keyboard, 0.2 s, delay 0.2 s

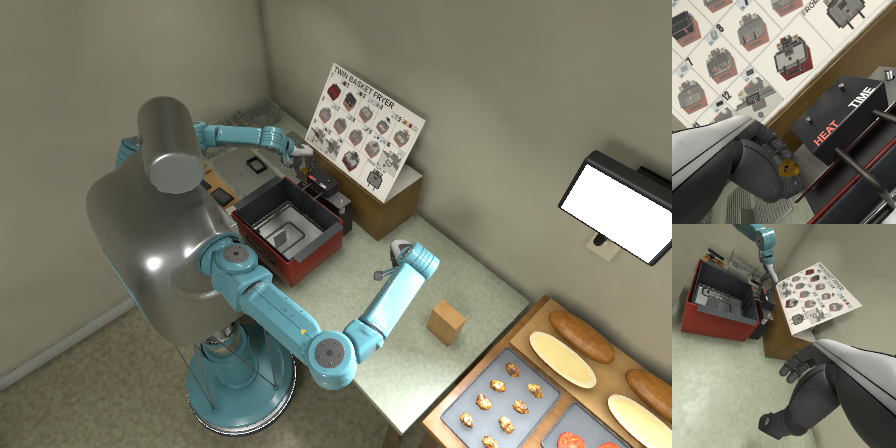R 154 1006 641, 0 100 0, -2 0 100, 58, tips 15 10 124, 21 84 125, 4 83 125. L -121 1148 1156, 0 100 0, -76 0 -65, 26, tips 16 -26 125, 21 -67 125, 4 -66 124. Base. Camera 2139, -1 78 62, 100 1 0

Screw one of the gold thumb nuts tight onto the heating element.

L> d1 q1
